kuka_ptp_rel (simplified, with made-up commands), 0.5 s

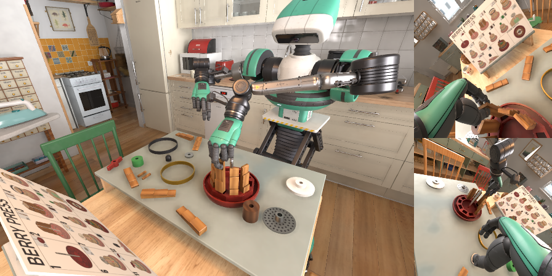R joints 47 71 -29 126 87 -73 1, 425 -206 304, 0 0 -100, 71 71 0, 45, tips 15 17 125, 24 77 126, 7 77 125, -10 41 66, -22 39 60. L joints 107 20 -105 82 66 -71 77, 610 35 261, -1 2 -100, -99 -16 0, 3, tips 15 -35 125, 24 -53 126, 6 -55 125, -10 -42 56, -22 -42 51. Torso joints 280. Base. Camera 978 359 595, -62 -64 -45, -71 71 -3

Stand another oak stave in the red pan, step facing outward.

R: GRIP(44.8)
L: PTP_REL {A1 0.49, A2 0.32, A3 -0.97, A4 4.60, A5 -3.89, A6 -3.54, A7 9.74}
L: GRIP(0.0)
